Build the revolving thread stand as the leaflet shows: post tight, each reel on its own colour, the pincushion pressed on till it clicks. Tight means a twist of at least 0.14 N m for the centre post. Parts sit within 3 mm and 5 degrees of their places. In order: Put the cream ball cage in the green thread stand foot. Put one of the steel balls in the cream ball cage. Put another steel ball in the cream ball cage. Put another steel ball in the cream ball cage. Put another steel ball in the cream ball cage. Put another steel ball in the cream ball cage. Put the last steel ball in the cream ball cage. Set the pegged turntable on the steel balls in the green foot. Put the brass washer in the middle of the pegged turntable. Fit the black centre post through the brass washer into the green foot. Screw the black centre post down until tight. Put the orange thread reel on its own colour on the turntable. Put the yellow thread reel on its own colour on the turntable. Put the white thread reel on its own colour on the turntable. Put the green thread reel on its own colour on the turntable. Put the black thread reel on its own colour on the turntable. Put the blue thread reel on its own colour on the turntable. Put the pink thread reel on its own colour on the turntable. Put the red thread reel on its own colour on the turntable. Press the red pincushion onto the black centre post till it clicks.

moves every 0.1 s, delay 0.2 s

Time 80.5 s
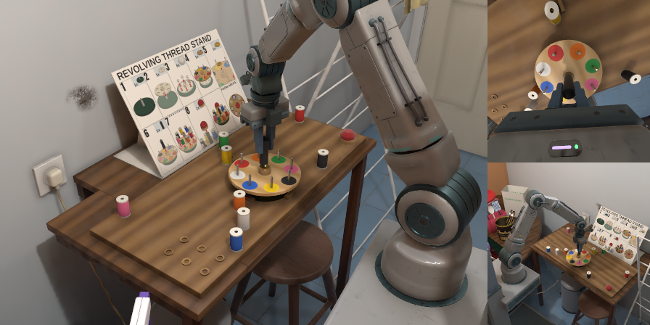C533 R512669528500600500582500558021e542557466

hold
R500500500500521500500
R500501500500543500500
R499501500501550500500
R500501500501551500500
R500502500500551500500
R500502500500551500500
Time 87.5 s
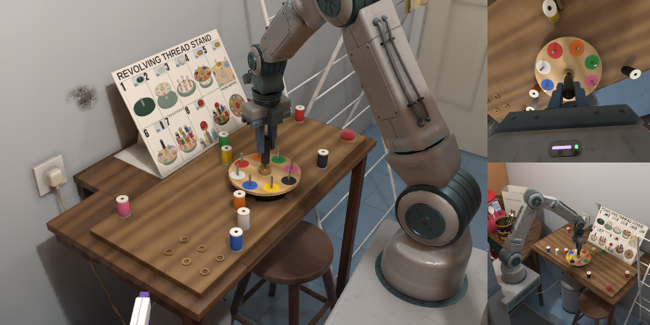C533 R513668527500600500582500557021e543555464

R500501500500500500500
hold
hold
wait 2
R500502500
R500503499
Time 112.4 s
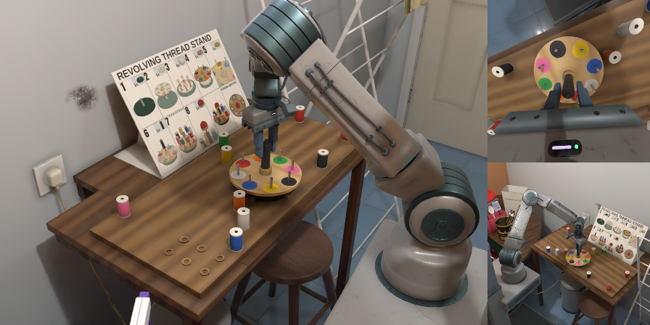C533 R513671527500600500423500436030e516570450

R501500501499445500500
R500500501499445500500
R499499500499445500500
R500500500499446501500
R500500500499446501500
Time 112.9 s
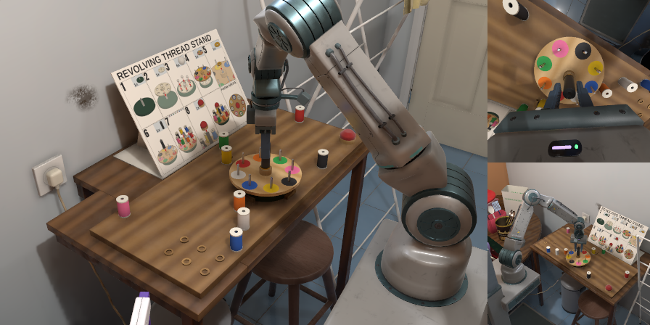C533 R513671527501600500506500400030e525564455

R500500500499445500500
R500500500500445500500e513495507
R500500500500446500500
R500500499499446500500
R500499500499445500500
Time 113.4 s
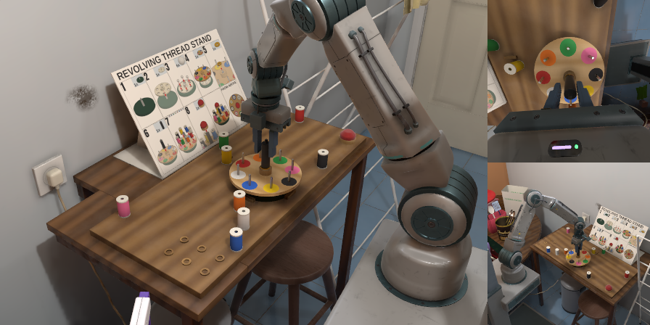C533 R513671527500600500589500454030e534559460

R500500500499445500500
R500500500499446500500
R500500500499446500500
R500500500500445501500
R500500500500445501500
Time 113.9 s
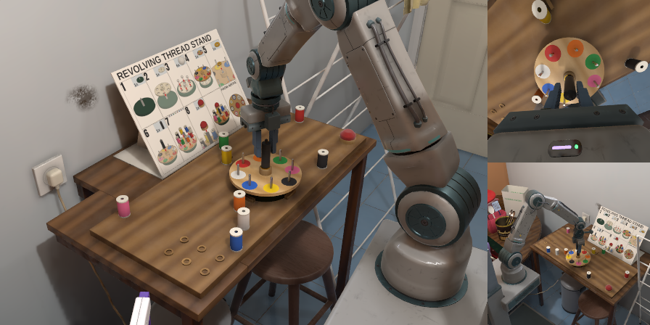C533 R513671527500600500590500544030e542557465

R500500500499446500500
R500500500499446500500
R500500500500445500500
R500500500500445500500
R500500500500446500500
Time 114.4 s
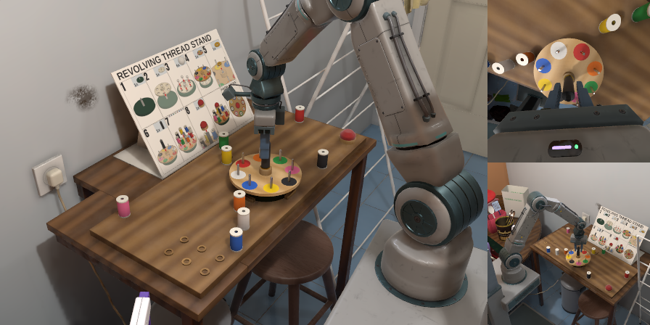C533 R513671527500600500498500600030e549556470

R500500500499446500500
R500500500499445500500e509500507
R500500500500445500500
R500500500500446500500
R500500500499449500500
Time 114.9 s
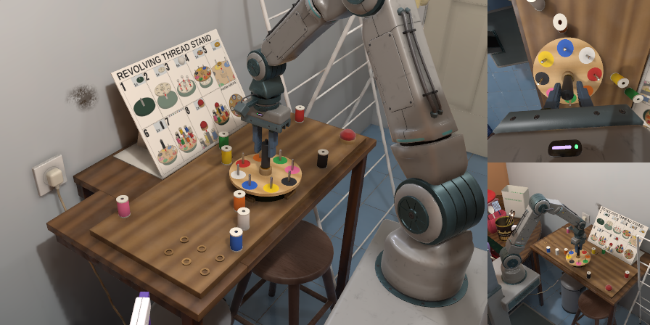C533 R513671527500600500413500549030e555556475

R500500500499468500500
R500500500500493501488
R500500500500522500500
R499500500500544500500
R499500499501554500500
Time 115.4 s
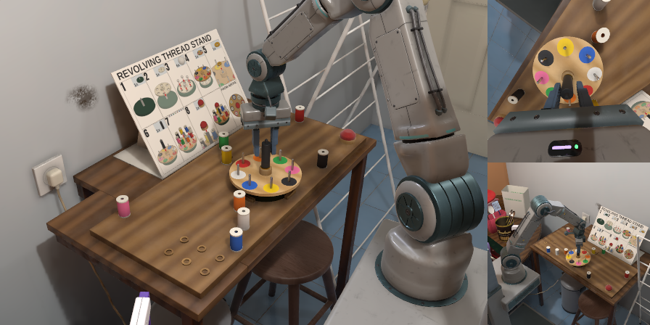C533 R513671527500600500401500484021e559556478

R499500499501556500496
R499500499500555500500
R499500500500555499500
R499500500501556499500
R499500500501556499500
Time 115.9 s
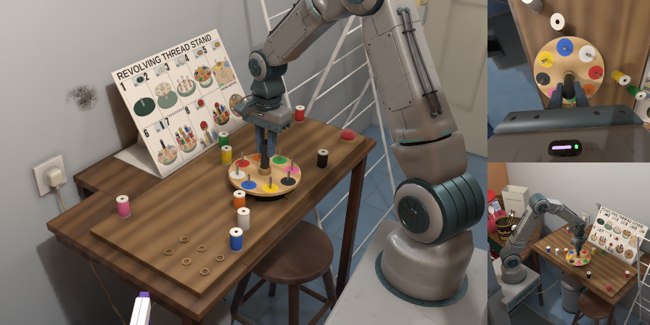C533 R513671527500600500428500569021e554555474

R498500500501556500500
R498500500501556500500
R498500500501555500500
R499500500501555500500
R499500501501556500500
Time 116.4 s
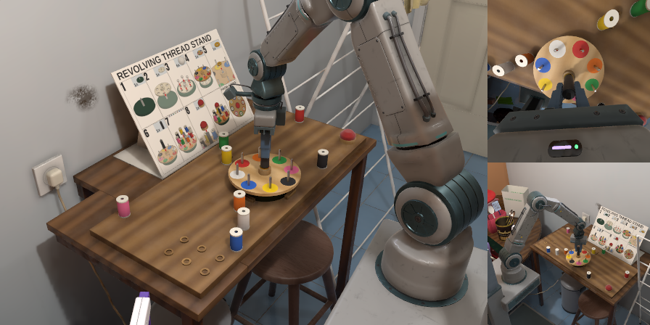C533 R513671527500600500523500597021e547556469

R499500501501556500500e483504489
R499500501501555499500
R499500501501555499500
R500499501501555500500
R500499501501556499500
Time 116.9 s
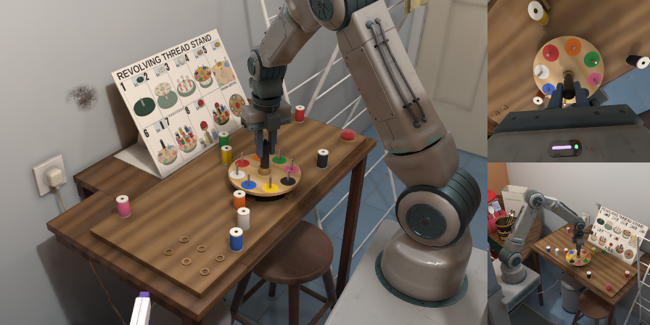C533 R513671527500600499596500530021e540557464

R500499501501555499500
R501499501501555499500
R501499501501555499500
R501499500501555499500
R501499500501555499500
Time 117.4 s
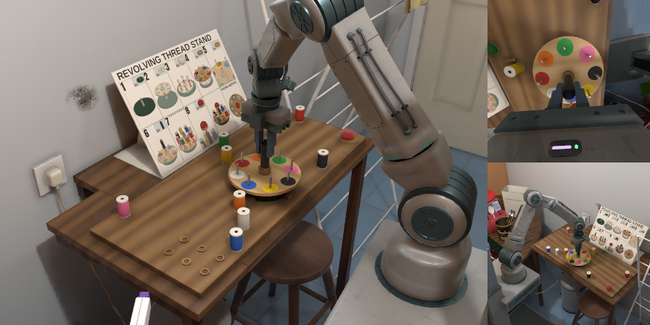C533 R512671527500600499574500432021e532560459

R501499500501554499500
R500499500501554499500
R500499500501555499500e479514488
R500499499501555499500
R500499499501551499500
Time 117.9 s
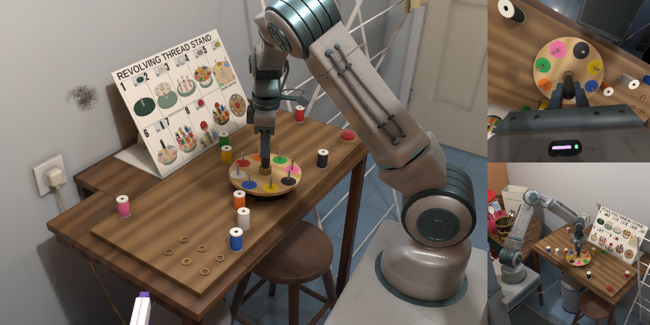C533 R513671527500600500480500402021e523565454

R500499500501532500500
hold
hold
hold
R500499500500500500510
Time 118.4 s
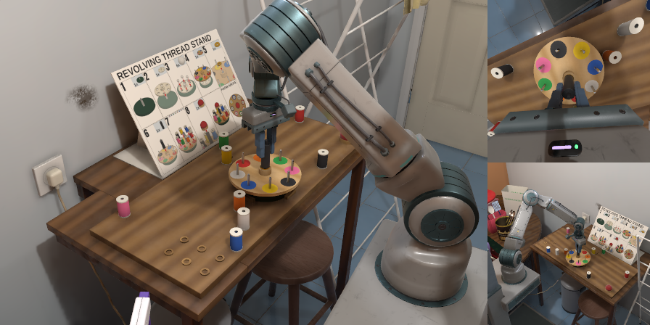C533 R513671527500600500421500438021e516570450

R500499500500500500509
hold
hold
R501500500500488500500
R500500500500466500500
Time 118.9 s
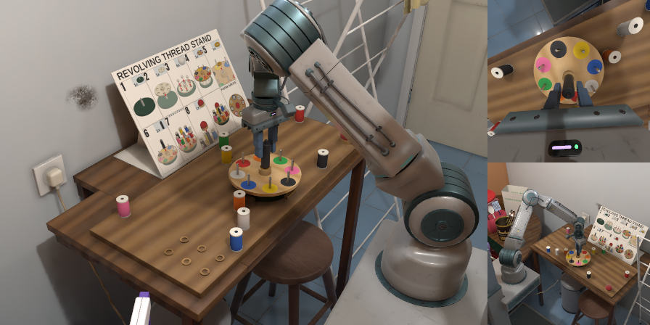C533 R513671527500600500421500438030e516570450

R500500500500450500500
R500500500500445500500
R500500500499445500500e516490509
R500500500499446500500
R500500500499446500500
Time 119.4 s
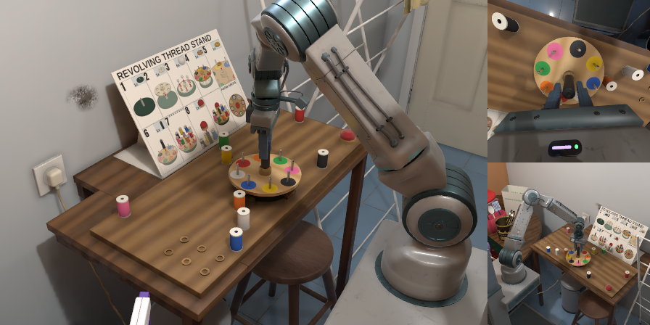C533 R513671527500600500485500401030e522565453

R501500500500445500500
R500500500500445500500
R500500500499445500500
R500499500499445500500
R500500501499446500500
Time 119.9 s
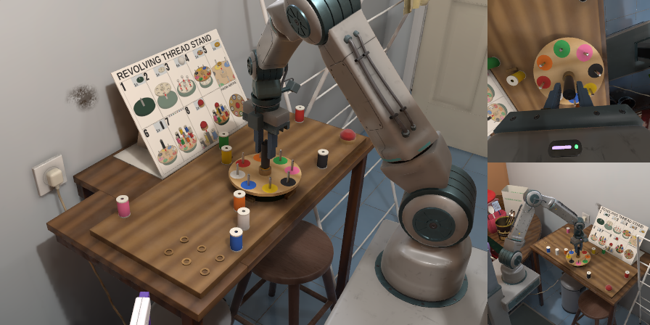C533 R513671527500600500577500437030e531560458

R500500500499446500500
R500500500499446500500
R500500500499445500500
R500500500499445500500
R500500500499446500500e511497507
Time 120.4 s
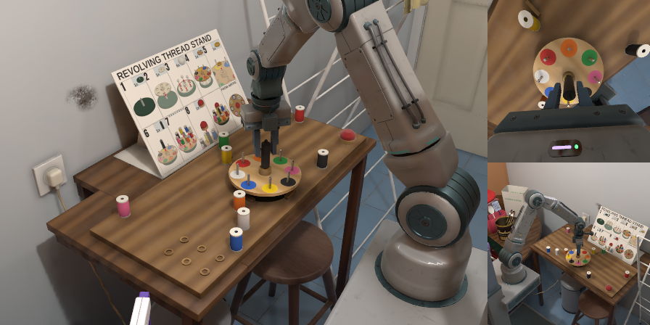C533 R513671527500600500594500534030e540557464

R500500500499446501500
R499500499499445501500
R500500500500445500500
R500499500500446500500
R500500500500446500500
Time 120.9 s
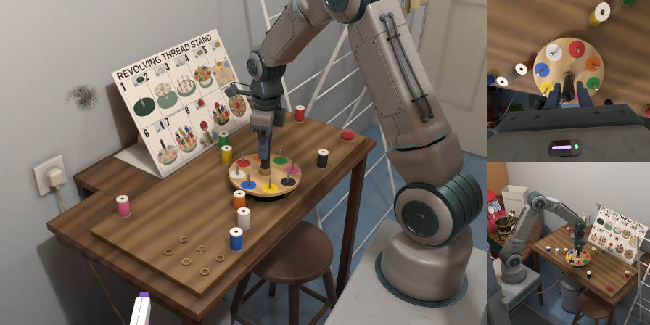C533 R513671527500600500518500598030e547556469

R500500500499445500500
R500500500499445500500
R500500500500446500500
R500500500500446500500
R500500500499445500500
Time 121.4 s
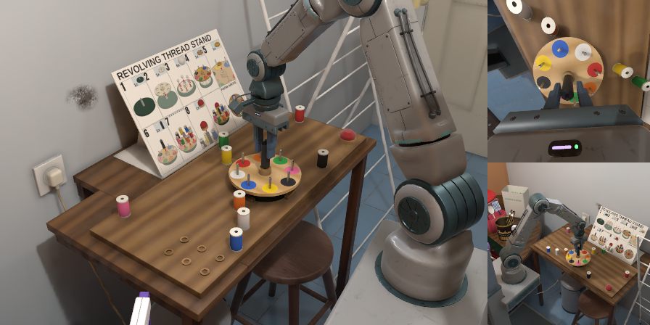C533 R513671527500600500425500566030e553556474

R500500500499445500500e510501508
R500500500499458501500
R500500500500480501500
R500501500500507500486
R500501500500534500500
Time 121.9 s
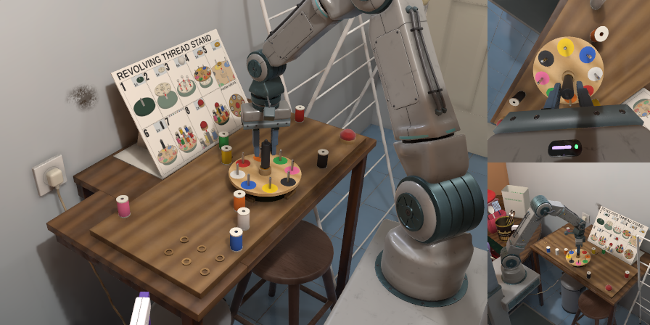C533 R513671527500600500401500483030e559556478

R499501500501550500500
R499501499501555499500
R499502499500556500493
R499502500500555500504
R499503500501555499500
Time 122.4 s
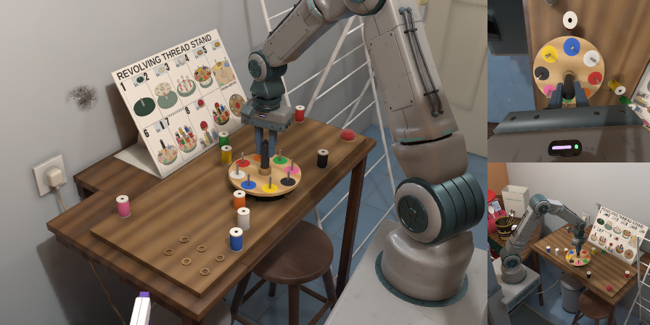C533 R513671527500600500410500544021e556556475

R498503500501555499500
R498502500501555500500
R498502500501556500500
R498502500501556500500
R498502501501555500500
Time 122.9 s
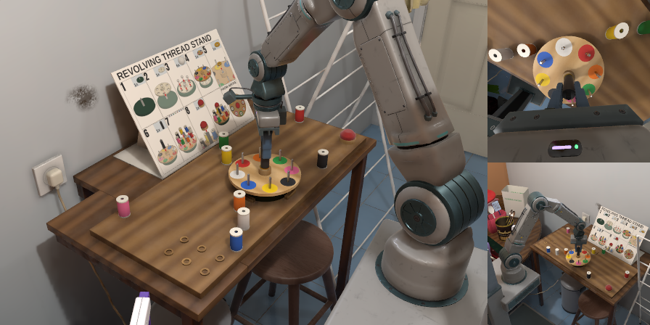C533 R513671527500600500492500600021e549556471

R499502501501555500500e482504490
R499502501501555499500
R499502501501555499500
R499502501501556500500
R499502501501556499500
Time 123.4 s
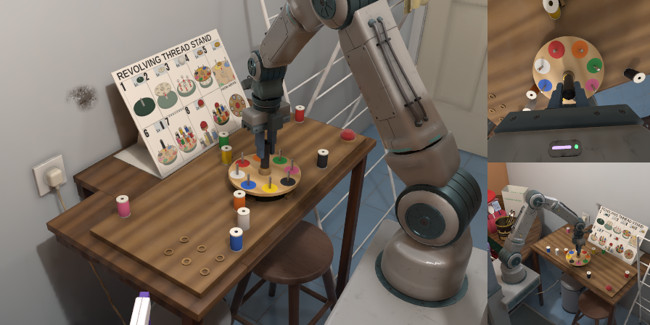C533 R513671527500600500587500549021e542557465

R500502501501555499500
R500502501501555499500
R500502501501555499500
R500502501501555499500
R501502501501556499500
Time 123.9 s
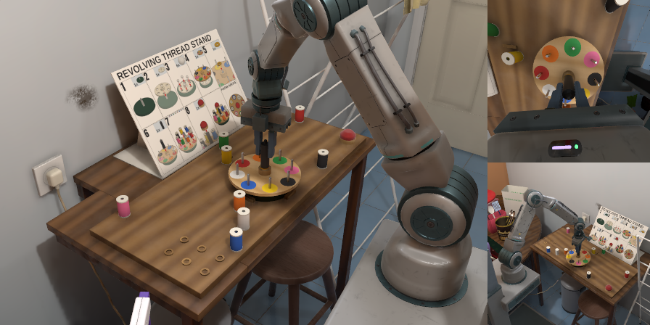C533 R512672527499600499587500450021e534559461

R501501501501548499500
R501501501501533499500
R501501501500522499500
R501501500500519499500
R501501500500519499500
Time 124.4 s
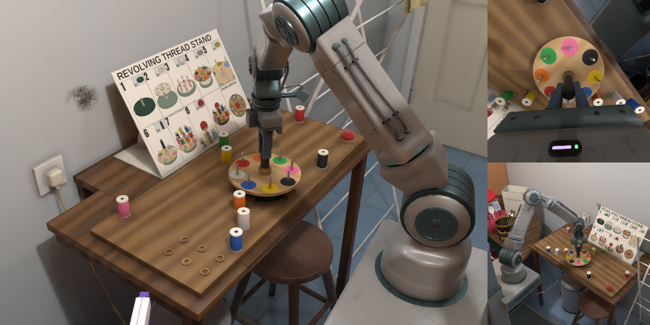C533 R512672527499600500523500403021e527563456

R501501500500518499500
R501501500500518499500
R502501500500519499500
R502501500500519499500
R502501500500518499500
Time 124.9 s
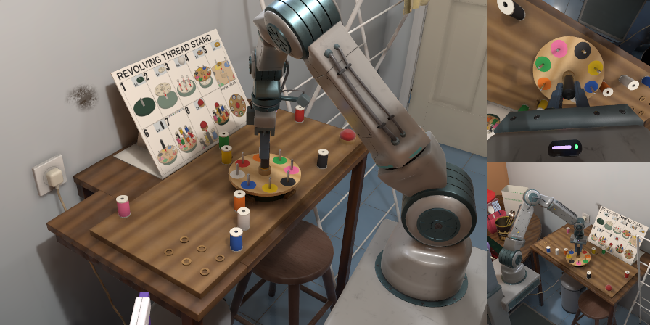C533 R512672527499600500488500401021e523565455

R502501500500518499500
R501501500500519499500e489508494
R501501500500516499500
R501501499500511499500
R501501499500508499500
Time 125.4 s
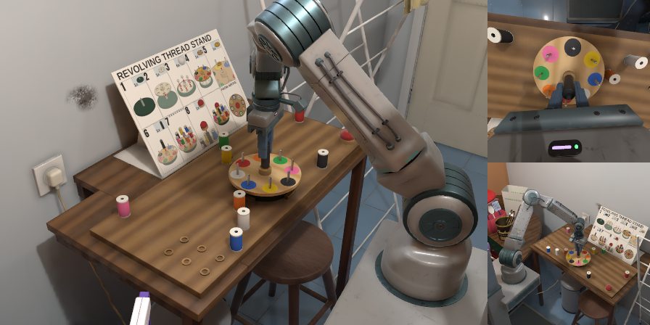C533 R513672527499600500456499410021e520567452

R501501500500507499500
R500500500500497500500
hold
hold
hold
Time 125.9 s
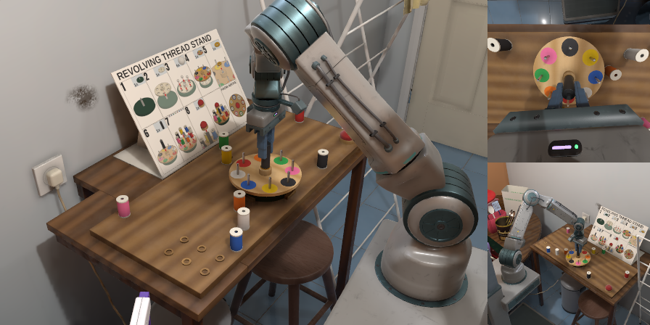C533 R513672527499600500450500413021e518568452

hold
R500501500500501500500
R500502501
R500503501500502500500
R500503500500503500500
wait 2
R499503500500502500500
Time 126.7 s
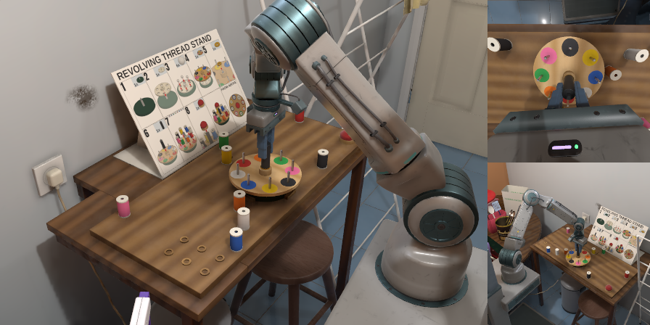C533 R513672527499600500449500414021e518568452

R499503500500504500500
R500504500500506500500
R500504500500506500500
hold
hold
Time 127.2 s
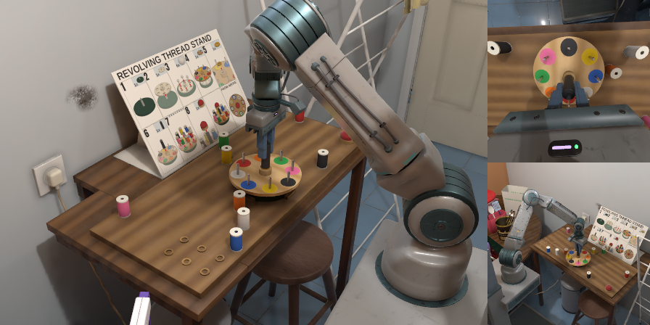C533 R513672527499600500445500416021e518569452

R500500500500500500500
hold
hold
hold
R500500501500500500510
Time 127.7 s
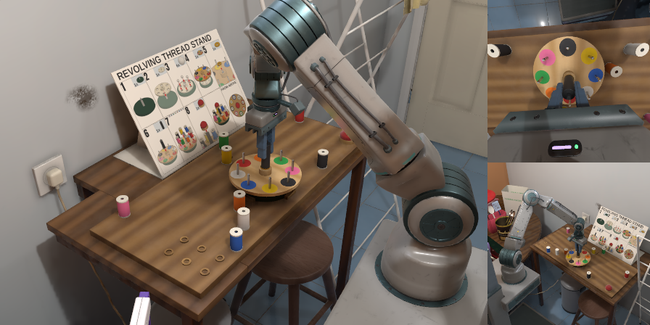C533 R513672527499600500443500418021e518569451

hold
R500500500
hold
hold
R500494500500501500500
R500486500
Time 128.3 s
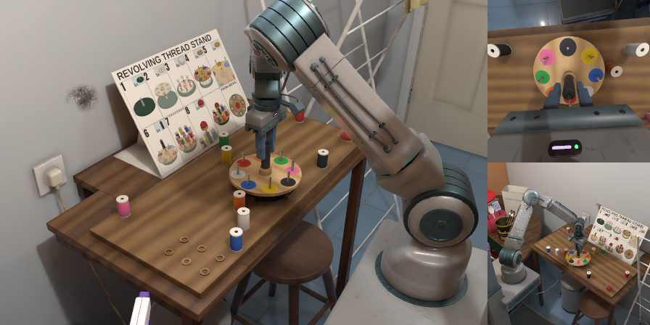C533 R513672527499600500443500418031e518569451

R500480500500496500500
R500476500500489500500
R499477498500485500500
R497480496500483500500
R495485493500482499500
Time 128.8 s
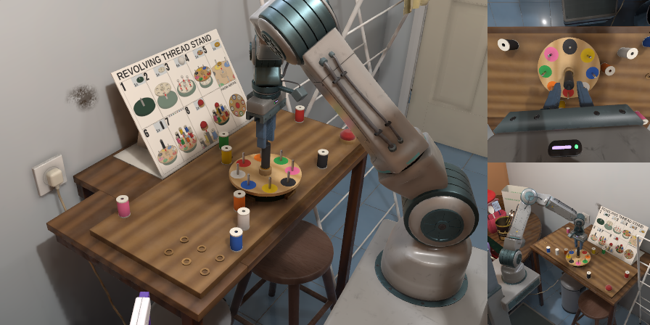C533 R513662527499600500451500413031e521565449

R493489490500482499500
R492494487500482500500
R492498486499482500511
R492500487499482500500
R492502488500482500500
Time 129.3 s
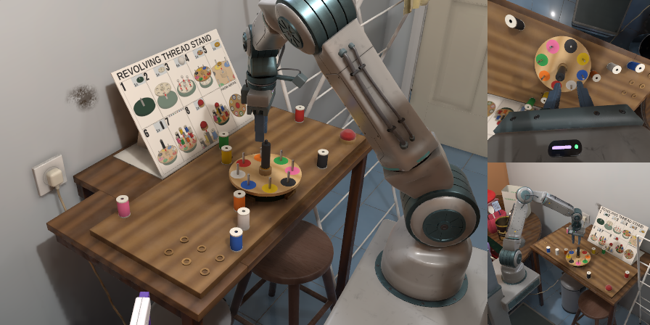C533 R509656522500600500483500401032e527559445

R493503488500483500500
R493504487500483500500
R493504488500482500500
R493504488500482500500
R493505489500482500500
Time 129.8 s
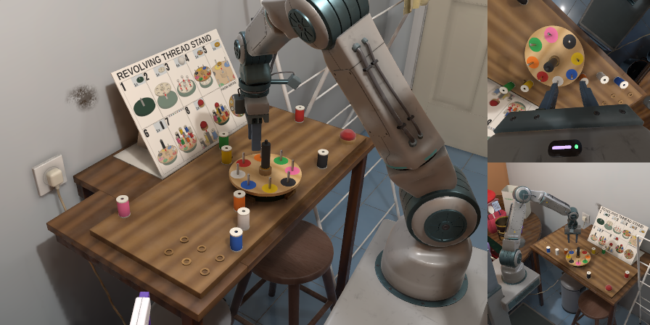C533 R505657515500600500517500401042e531556442

R493506489499482500500
R493506489499482500500
R493506490500483500500
R494507490500483500500
R494508490500482500500
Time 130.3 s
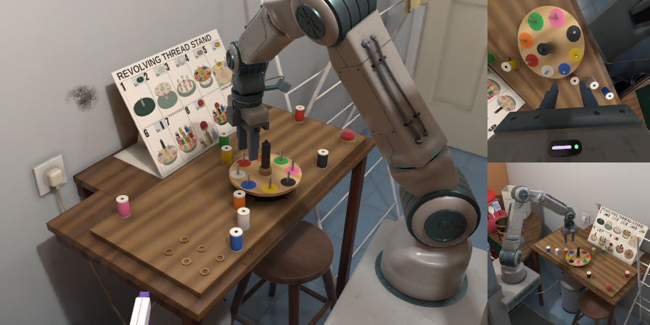C533 R502660509500600500549500413042e533555441

R494510491500482500500
R495511491499482500500
R495512492499482500500
R496514493500483500500
R497516495500483501500
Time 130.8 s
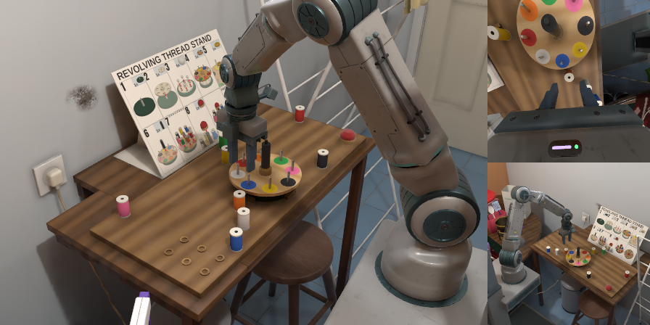C533 R498666503500600500576500435042e533554442

R498517496500482501500
R499519498500482500500
R500520499500483500500e490508508
R500519500500486500500e491508508
R500515500500491500500
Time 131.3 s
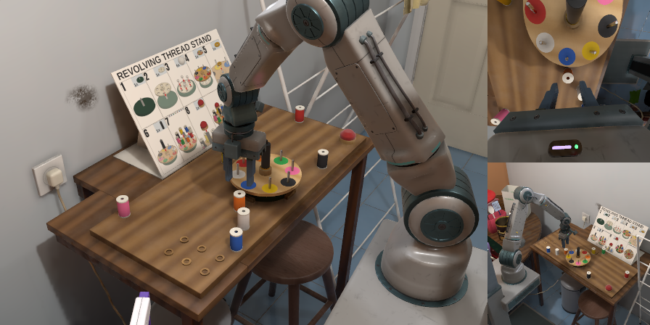C533 R497675501500600500593500463042e531556445

R500509500500496500500
hold
R500500500
hold
hold
hold
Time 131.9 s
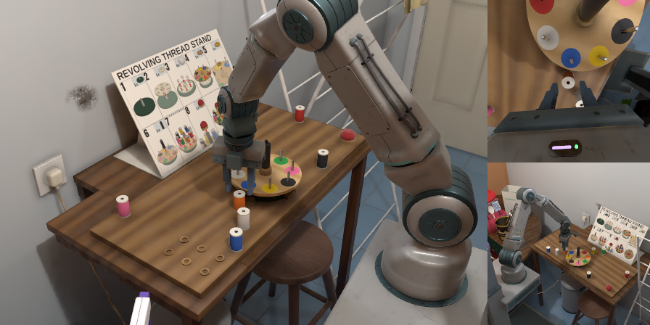C533 R497681501500600500597500474042e528559448

hold
R500501500
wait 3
R500506502
R500512503
R500516502
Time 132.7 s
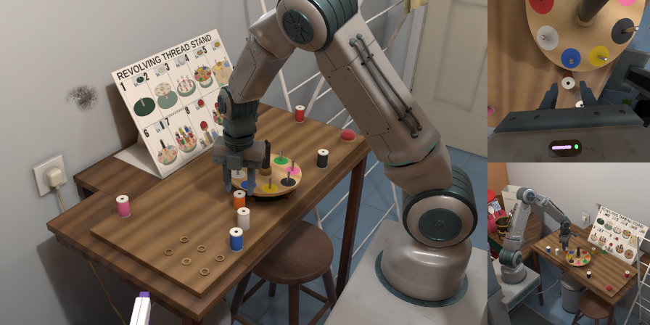C533 R497681501500600500597500474042e528559448

R501517500
R500514500
R500509500
R500504500
hold
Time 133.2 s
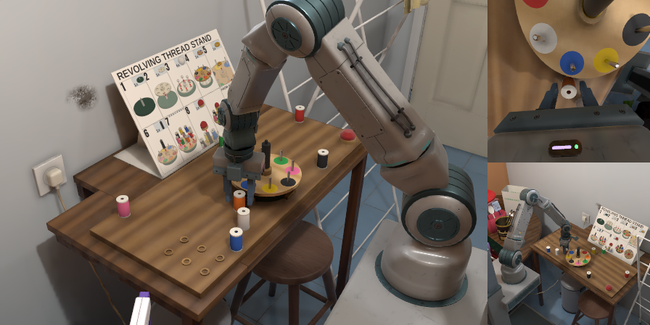C533 R497689502500600500597500474042e524563452

hold
R500500500500500500460
R500500500500500500460
R500500500500500500466
hold
hold
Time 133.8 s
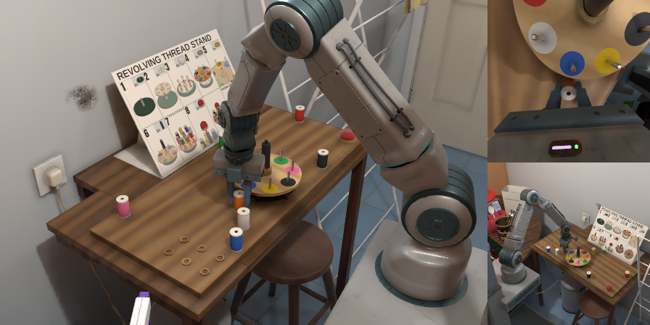C533 R497690502500600500597500474026e524564452

hold
R501490500
R501478500500499500500
R500464500500495500500
R500454501500490500500
R502449507499486500500
R505451515499483499500
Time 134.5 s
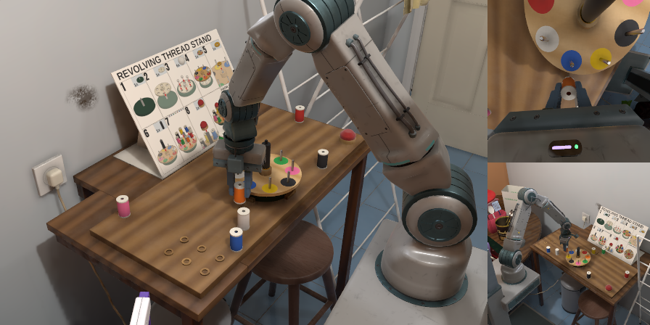C533 R497681502500600500597500477026e528559449

R508459524500482499500
R510468532500482500500
R513478538500482500500
R514486541500482500500
R514494543500481500500
